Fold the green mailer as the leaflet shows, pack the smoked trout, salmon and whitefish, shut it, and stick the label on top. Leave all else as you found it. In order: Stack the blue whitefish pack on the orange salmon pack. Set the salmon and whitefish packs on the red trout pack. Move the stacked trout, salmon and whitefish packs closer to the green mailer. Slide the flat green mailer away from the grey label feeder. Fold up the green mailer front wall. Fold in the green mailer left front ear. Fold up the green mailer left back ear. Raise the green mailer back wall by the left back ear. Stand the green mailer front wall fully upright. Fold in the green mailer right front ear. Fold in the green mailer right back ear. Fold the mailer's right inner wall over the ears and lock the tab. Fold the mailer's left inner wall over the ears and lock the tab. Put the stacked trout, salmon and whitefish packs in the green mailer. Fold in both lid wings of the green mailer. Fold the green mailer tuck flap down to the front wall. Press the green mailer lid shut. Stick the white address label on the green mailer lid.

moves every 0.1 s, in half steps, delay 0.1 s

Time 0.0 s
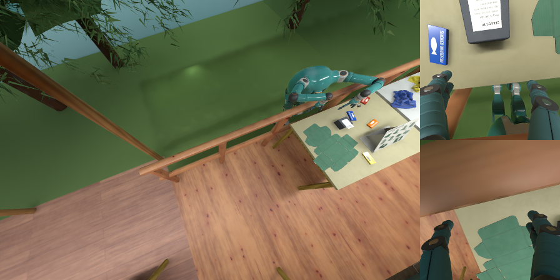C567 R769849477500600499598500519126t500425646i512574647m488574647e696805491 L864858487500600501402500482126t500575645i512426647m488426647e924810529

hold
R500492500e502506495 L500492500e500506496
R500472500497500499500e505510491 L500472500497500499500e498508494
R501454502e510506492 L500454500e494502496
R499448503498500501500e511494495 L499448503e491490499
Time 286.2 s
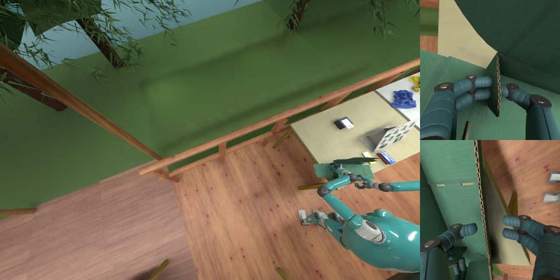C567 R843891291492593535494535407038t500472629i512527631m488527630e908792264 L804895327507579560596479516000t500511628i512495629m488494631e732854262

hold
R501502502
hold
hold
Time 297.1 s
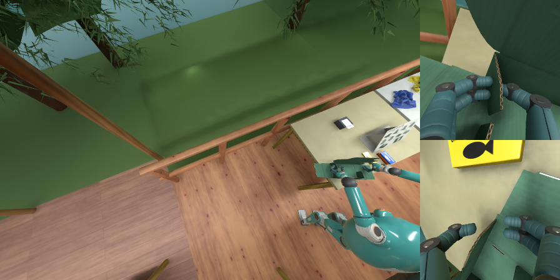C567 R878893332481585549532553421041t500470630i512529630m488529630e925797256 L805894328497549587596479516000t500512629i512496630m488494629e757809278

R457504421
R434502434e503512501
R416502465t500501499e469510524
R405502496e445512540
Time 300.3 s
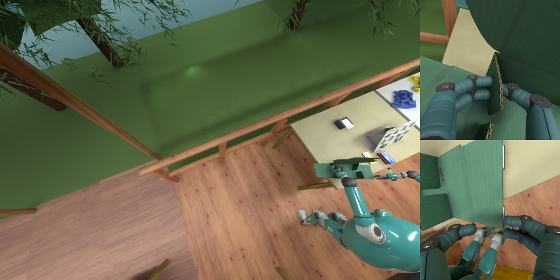C567 R898896299449586504586551495041t500471629i512529630m488529631e948809234 L805894328497549587596479516000t500512629i512496630m488494629e757809278

R499502503498500501500
hold
hold
R502530504e494510511 L496526502517498499500e531530502
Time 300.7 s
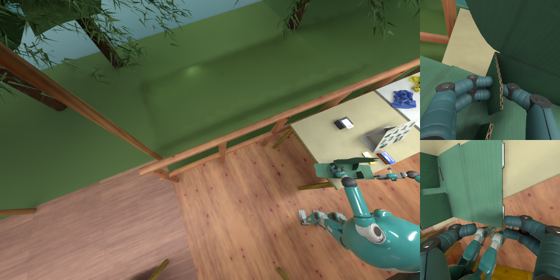C567 R898896299448586503585552494041t500471629i512529630m488529631e948810235 L805894328497549587596479516000t500512629i512496630m488494629e757809278

R499552507 L494524502522498500500e545524503
R479544507499500498500 L495526504523498499500e549528504
R459514506500500496500 L495526504525496498500e546536503
R459482506501500491500 Le538544502
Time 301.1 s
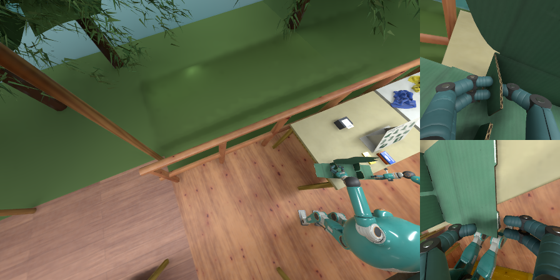C567 R895903300449586503586551494041t500471629i512529630m488529631e946813239 L805894328497547588596478515000t500512629i512496630m488494629e763805278

R473458509498500486500 L496528502523498499500
R484438519499500481500 L496528502
R486432529499500481500
R490456523499500487500
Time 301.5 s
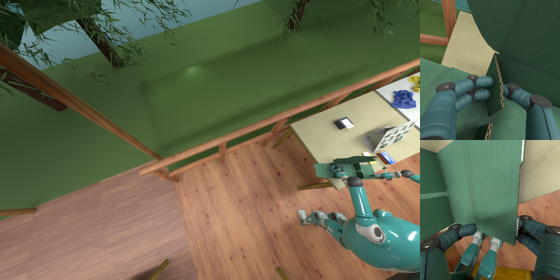C567 R889891303460592503592540494041t500471629i512529630m488529631e942803242 L805894328497547588596478515000t500512630i512496630m488494629e764805278

R498484512m500500499
R502500504
hold
R496496506499500498500m500499499
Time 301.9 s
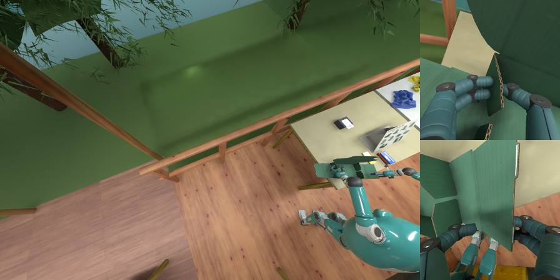C567 R889889304462593503592538494041t500471629i512529631m488529631e942802242 L805894328497547588596478515000t500512630i512496630m488494629e764805278

R479466517498498490500i500499500
R458436530498498484500e461458531
R439424530499500481500e448444537
R429430521499500481500m500499500
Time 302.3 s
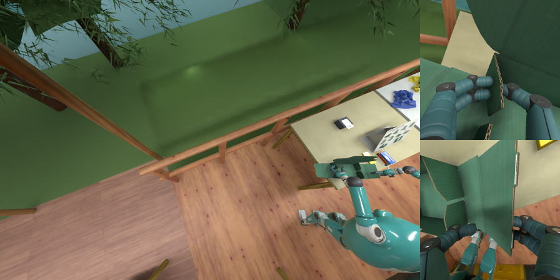C567 R883880308470595502595530494041t500471629i512529631m488529630e935795248 L805894328497547588596478515000t500512630i512496630m488494629e764805278

R420440511499498487500
R413452510498500494500
R409464509499500498500
R404474509
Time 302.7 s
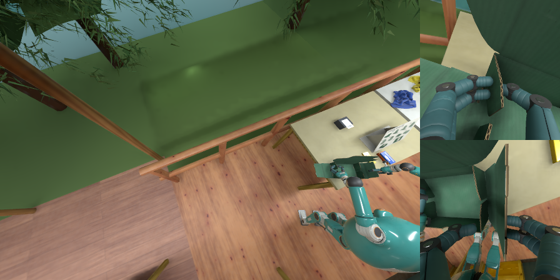C567 R864867310477597502597523494041t500471629i512529631m488529631e924788255 L805894328497547588596478515000t500512630i512496630m488494629e764805278

R406494508500500511500
R412512508501500523500e472518522
R431532507500500532500m500499500
R446544505501500534500
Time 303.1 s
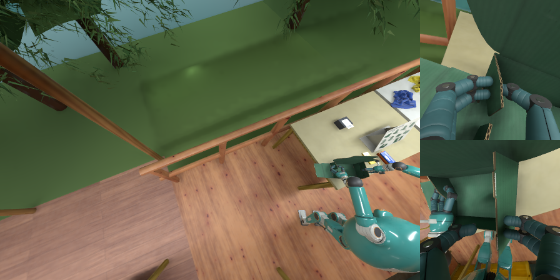C567 R847867311467594502594533494041t500471629i512529631m488529630e917792260 L805894328497547588596478515000t500512630i512496630m488494629e764805278

R465558504502500536500
R480558504503500533500
R494540502502502521500
R499518503
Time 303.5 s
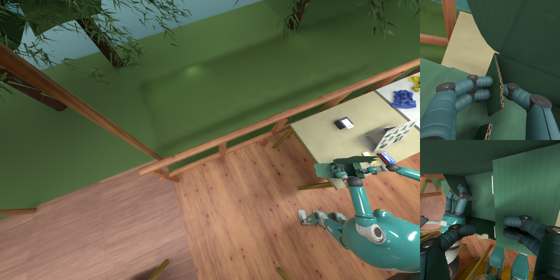C567 R840878311446584504584554495040t500471629i512528630m488528630e922804260 L805894328497547588596478515000t500512630i512496630m488494629e764805278

R499506503499500503500i500500501m500501500
hold
hold
hold
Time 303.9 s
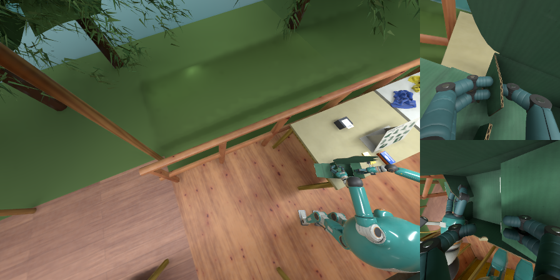C567 R839878311444583504583556495040t500471629i512528631m488528630e922805260 L805894328497547588596478515000t500512630i512496630m488494629e764805278

R539478499501500502500i500501500
R577452499503500501500
R602450506508506499500i500502500
R604468511516510496500
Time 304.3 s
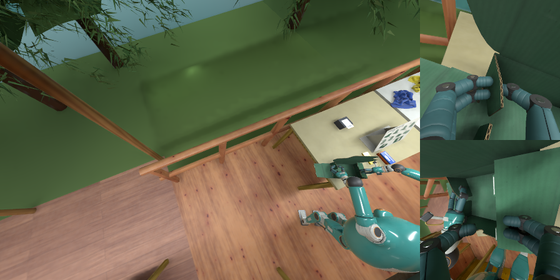C567 R856870312445583509583556495041t500471629i512529631m488529630e932801252 L805894328497547588596478515000t500512630i512496630m488494629e764805278

R607484519523514493500i500501500e560472436
R609494522527518491500m500501501e552474437
R609500522526518496500
R607508519525516503500m500499500
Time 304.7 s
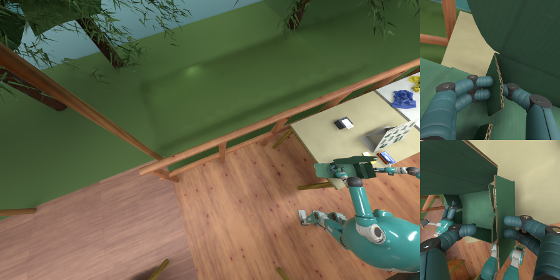C567 R876868316450582529585553495041t500471629i512529631m488529631e944797238 L805894328497547588596478515000t500512630i512496630m488494629e764805278

R598530512515510515500m500499500
R578550505506506526500
R528570504503502523500
R470576506502500514500
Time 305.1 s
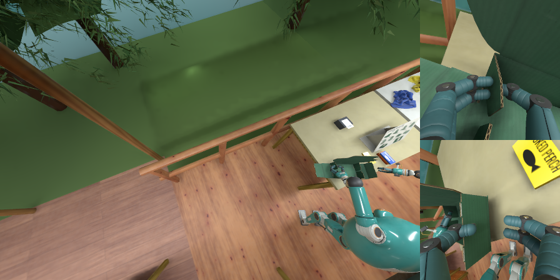C567 R891877317441572538576565495041t500471629i512529631m488529631e951807230 L805894328497547588596478515000t500512630i512496630m488494629e764805278

R421552509500500506500
R397524508e464494554
R386506508t500500501
R388504507498500494500
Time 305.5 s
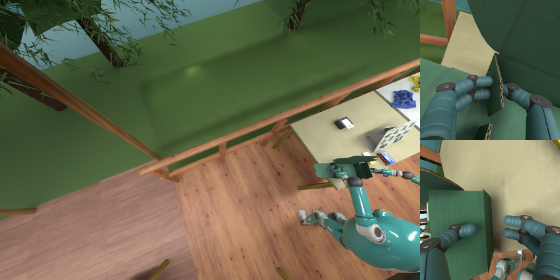C567 R871884318439570538574567496041t500470629i512529631m488529631e944808241 L805894328497547588596478515000t500512630i512496630m488494629e764805278

R410508507497500482500
R439512504496500469500t500499501
R467514503497500462500t500499501
R488514503497500460500t500499501
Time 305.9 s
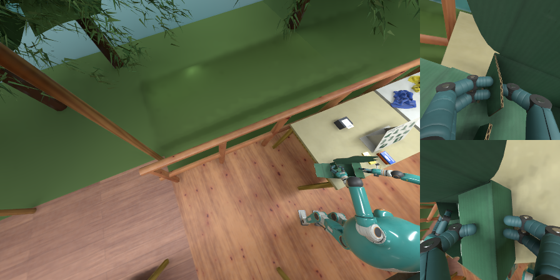C567 R858885319453580537585552495042t500470629i512529631m488530631e924791255 L805894328497547588596478515000t500512630i512496630m488494629e764805278

R494514502497500460500e378420535
R497516503496500458500e392448527
R500520504496500458500e418476521
R502522504498502460500m500499499e439502521
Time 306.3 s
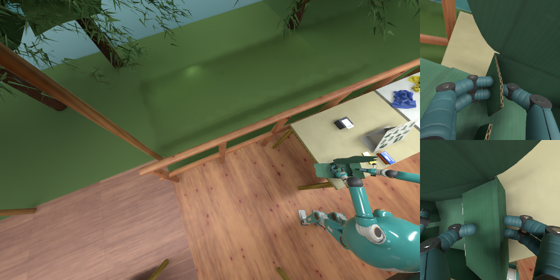C567 R857887319478591535597525495042t500470629i512529631m488529631e903779261 L805894328497547588596478515000t500512630i512496630m488494629e764805278

R505526502498502460500e455518521
R504528505497500460500e463526520
R503536503497500467500m500501500e472536520
R505542502498500475500e480542519
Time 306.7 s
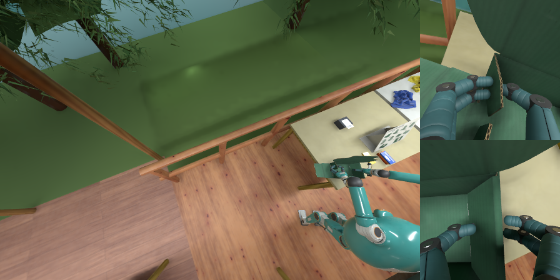C567 R858893319505594535600496494042t500469630i512529631m488528630e895783265 L805894328497547588596478515000t500512630i512496630m488494629e764805278

R507546501498500479500e486548519
R506540504498500484500e489546515
R503528503498500490500e493530509
Rt500501500e497512503
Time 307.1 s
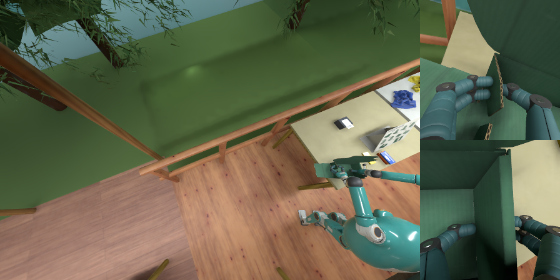C567 R859900319515593534599487494042t500470630i512529631m488529630e892792268 L805894328497546588596478515000t500512630i512496630m488494629e764805278

Rt500501500
hold
Ri500496500m500496500
R503504503i500495500
Ri500495500m500495500e512510502
Ri500495500m500495500
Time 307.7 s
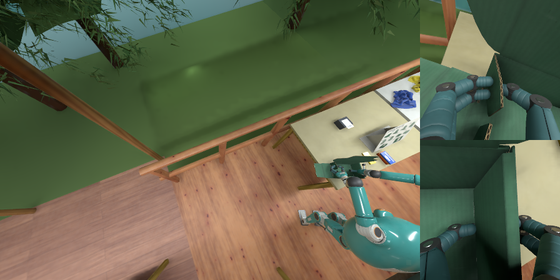C567 R859900319515593534599487494038t500470629i512525631m488525630e893793268 L805894328497546588596478515000t500512630i512496630m488494629e764805278

Ri500495500m500496500
Ri500495500m500496500
R503504501i500495500m500496500
Ri500498500m500496501
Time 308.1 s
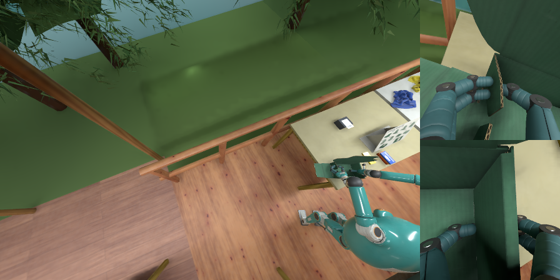C567 R859900319515593534599487494033t500470630i512520631m488520630e894793268 L805894328497547588596478515000t500512630i512497630m488494629e764805278

Ri500501500m500496501
Rm500495500
Rt500506499i500497499m500498499
Rt500511497i500492497m500495497
Rt500516494i500489495m500491495
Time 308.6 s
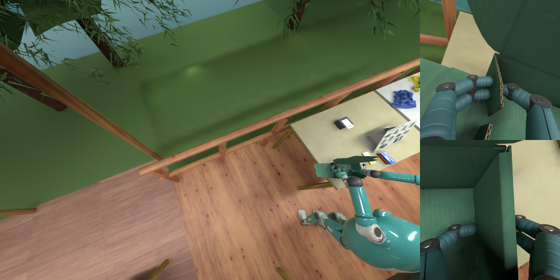C567 R860900319515593534599487494030t500471630i512519631m488518631e894793268 L805894328497547588596478515000t500512630i512496630m488494629e764805278

Rt500516493i500489495m500490494
Rt500513495i500489496m500490496
Rt500510496i500491497m500491497e503506501
R497500503i500491497m500492497
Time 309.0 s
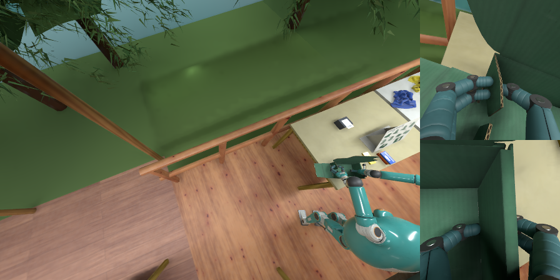C567 R860900319515593533599487494020t500478629i512516629m488515629e895793268 L805894328497547588596478515000t500512630i512496630m488494629e764805278

Rt500509495m500492496
R497500503t500510495i500491496m500491496e503506501 L494528502522496500500
hold
R495500504500500500500t500512494i500488496m500489496
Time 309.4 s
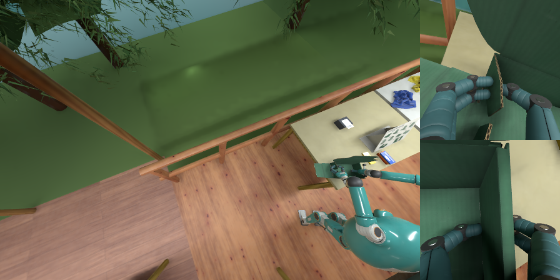C567 R861900319515593533599486494015t500480628i512514629m488513629e896794268 L805894328497546588596478515000t500512630i512497630m488494629e764805278

R494500502m500489496
R494500502t500511494i500489496m500489496
Rt500510495i500489496m500489496
R492500501i500489496m500489496
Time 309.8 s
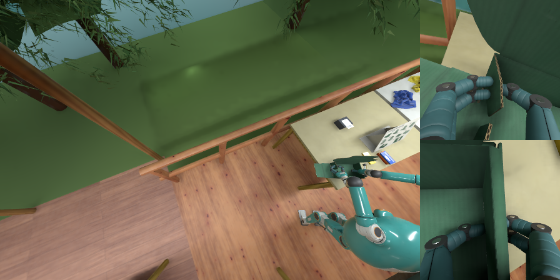C567 R862900319515593533599486493005t500487627i512509628m488509628e896794268 L805894328497546589596478515000t500512630i512497630m488494629e764805278

R492500501t500508497
Rt500508496
hold
R493502503m500490494
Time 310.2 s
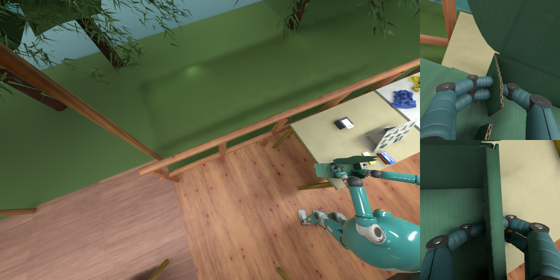C567 R862900319515593533599486493004t500487628i512509630m488508630e897794268 L805894328497546588596478515000t500512630i512497630m488494629e764805278

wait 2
R496502502506498498500t500505497i500493496m500493496
R498502501513498499500t500503499i500494498m500495498e508504499
R500502500523498497500t500502499i500495498m500496498e519512499
R498502501532496498500t500501500i500496499m500497499
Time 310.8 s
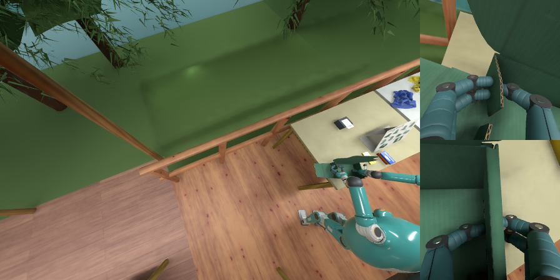C567 R862900319515591539599486493005t500486628i512509630m488508630e899795268 L805894328497546588596478515000t500512630i512497630m488494629e764805278

R496502502530496499500t500501500
R496504502524496501500m500499500
R498508501524496501500t500500499i500496497
R498510501524496501500i500497497
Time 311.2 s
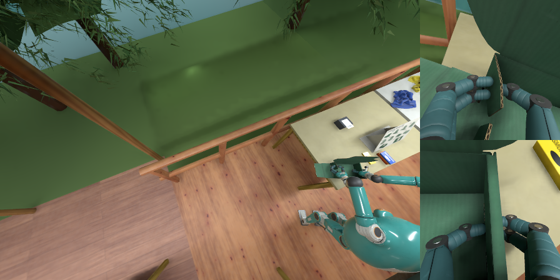C567 R862898320515583554599486493006t500486629i512510632m488509630e900796268 L805893328497546589596478515000t500512630i512497629m488494629e764805278

R499514498520496501500
hold
Ri500496498 L495530504
Rm500497499
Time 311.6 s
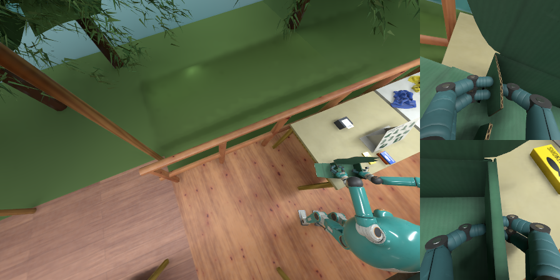C567 R862898320515580558599487492008t500485628i512511632m488510631e900797268 L805893328497546589596478515000t500512630i512497629m488494629e764805278

Lt500490494i500506497m500509497
R500514500513496501500t500498501i500499498m500501500 Lt500496498i500502499m500503499
R500514500515496500500t500495502i500505499m500506500 Lt500501500i500499500m500499500
R501514502517496499500t500493502i500509499m500510500 Lt500502500i500498500m500498500
R503516501i500508499m500509500 Lt500503500i500496500m500497500
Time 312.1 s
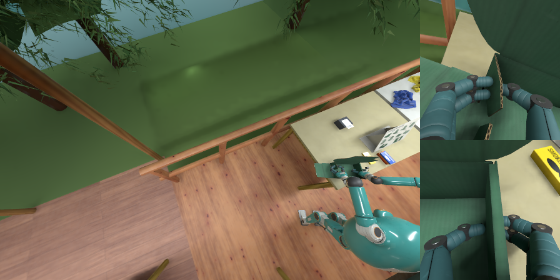C567 R861898321514579560599488493016t500481629i512516631m488515631e900797268 L805894328497546589596478515003t500514630i512496629m488493629e764805278

R505516502513498499500i500506499 Lt500504500i500495500m500496500
R506516504513498499500 Lt500511500i500485501m500487501
R505516507513498499500i500501500 Lt500516501i500483501m500484501
R508516508 Lt500512501i500484501m500484501
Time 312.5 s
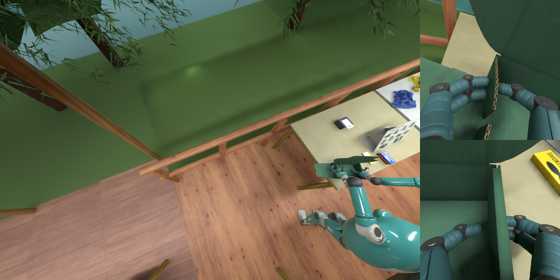C567 R861898321514576563599488493026t500478630i512521631m488521631e901798268 L805894329497546589596478515029t500527631i512481630m488480630e764805278

R508518510511498500500 Lt500506500i500488500
R509522511 Li500492500m500494500
R509526511 Lm500497500
R511528511
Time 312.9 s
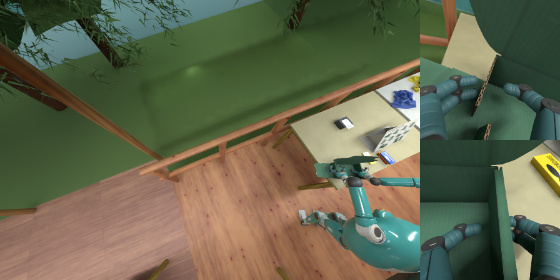C567 R860898322514575564599488493026t500478630i512521631m488521631e900799268 L805893329497546589596478515041t500530630i512472630m488472630e764805278

Re499516503 Lt500500499
R512522508504498500500
hold
hold
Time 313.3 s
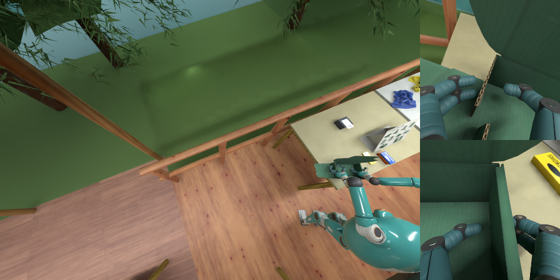C567 R861899322515575564599487493026t500478630i512521631m488521631e899799268 L805893329496545589596478515041t500530629i512471630m488471630e764805278

hold
R509520507
hold
hold
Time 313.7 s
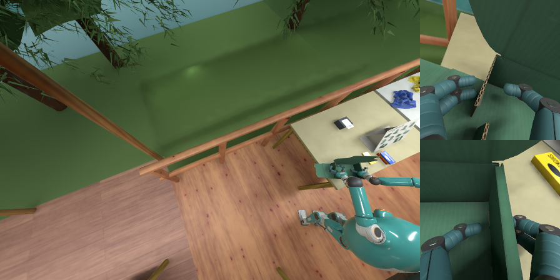C567 R861899323514576564599487493026t500478630i512521631m488521631e899799268 L805894328496546589596478516041t500530629i512471630m488471630e764805278

hold
R510510504 L486494482507506506500
R512504504 L479458465493512514500
R510502503 L478430468486514514500
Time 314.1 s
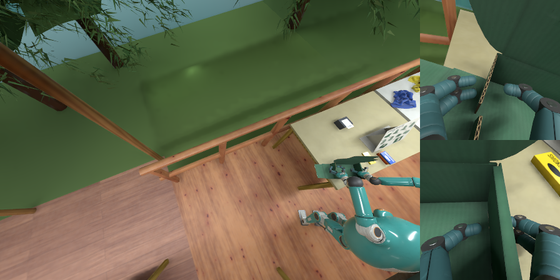C567 R862899323514575564599487493026t500478630i512521631m488521631e900798268 L802888324498552585598485511041t500530629i512471630m488471630e761798277

R505502502507498501500 L483434468479514511500
L481456475471512508500e433438474
L481474484466512506500e425464475
L481486491463510504500e436474476
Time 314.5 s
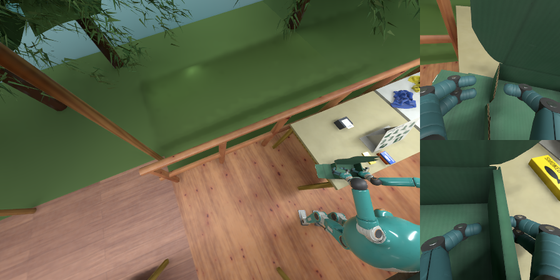C567 R862898323514574566599488493026t500478630i512521631m488521631e901799268 L798879319501568574600492506041t500530629i512471630m488471630e748783272

L482492494463510504500e448480478
L483494496463510504500e461476479
L481494497462510503500e471480482
L481496495460510503500e475490486
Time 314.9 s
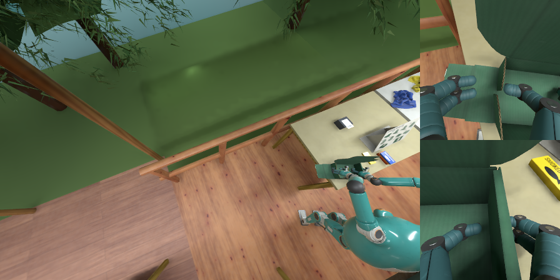C567 R862898323513574566599488494026t500478630i512521631m488521631e901799268 L794877317503587549600496500041t500530629i512471630m488471630e739778267

L480494498462510503500e481496491
L472500496463510500500
L464506496464510496500
L446518494468510485500
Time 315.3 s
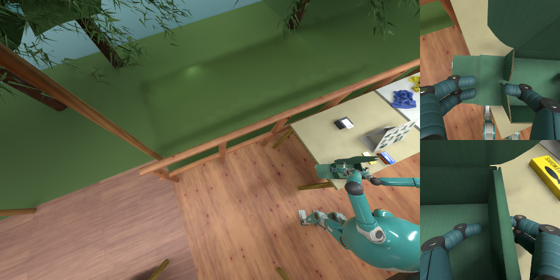C567 R862898323513574566599488494026t500478630i512521631m488521631e901799268 L788876316506596528600495495041t500530629i512471630m488471630e733779265

L429528497472508475500
L421536498474506469500
L419538497476506469500
L419540497480506467500
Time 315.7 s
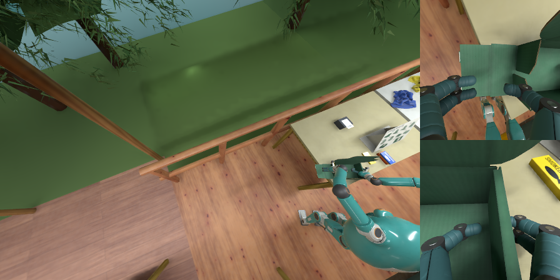C567 R862898323513574566599488494026t500478630i512521631m488521631e901799268 L773883315527596508596474493041t500530629i512471630m488471630e715791259

L426546498482506466500
L447570498486504467500
L473584498492504471500
L491562499495502483500
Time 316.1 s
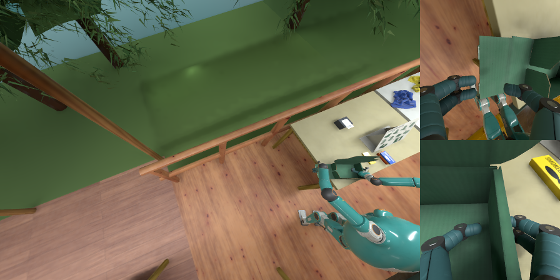C567 R862898323513574565599488494026t500478630i512521631m488521631e901799268 L762898314551586497586449495041t500530629i512471630m488471630e707808256

L498522501
hold
hold
hold
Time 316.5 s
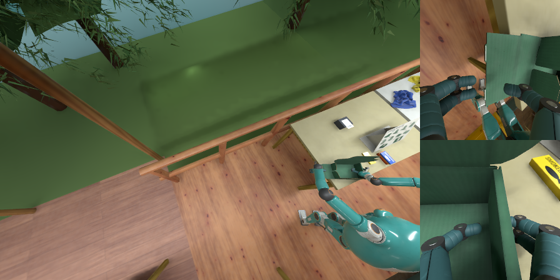C567 R862898323513574565599488494026t500478630i512521631m488521631e901799268 L762898314551586497586449495041t500530629i512471630m488471630e707811256

hold
hold
L501500497
hold
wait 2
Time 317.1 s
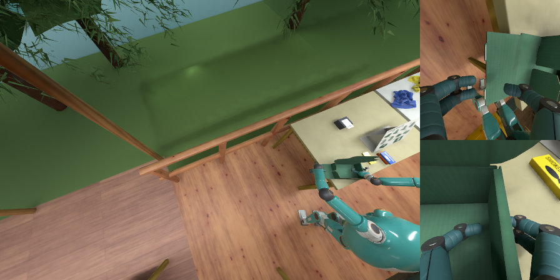C567 R862898323513574565599488494026t500478630i512521631m488521631e901799268 L762898314551586497586449495041t500530629i512471630m488471630e707810256

R500508500 L510530492500498500500e505506507
R500512500 L524554484500496500500
L544542486501496502500
L552506496500498506500
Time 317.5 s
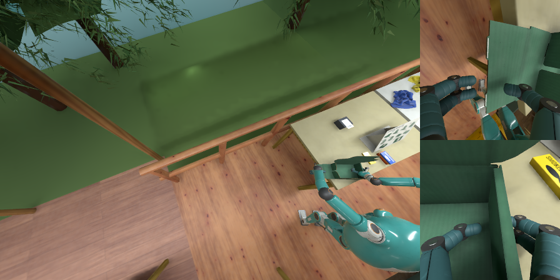C567 R862899323513575565599488494026t500478630i512521631m488521631e901799268 L767906311551586498586449497041t500530629i512471630m488471630e709812258

L543468500501500513500
L524436501501500519500
L524412501501500523500
L536404498499500524500e539412510
